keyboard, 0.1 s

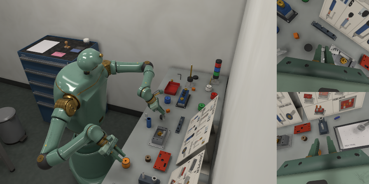R -127 998 779, 69 67 -28, -37 0 -93, 26. L 127 1033 1178, 59 81 -1, 0 -1 -100, 11. Base. Camera 1157, -2 59 81, 100 4 0

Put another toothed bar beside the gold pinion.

L> a9 s14 e4 x11
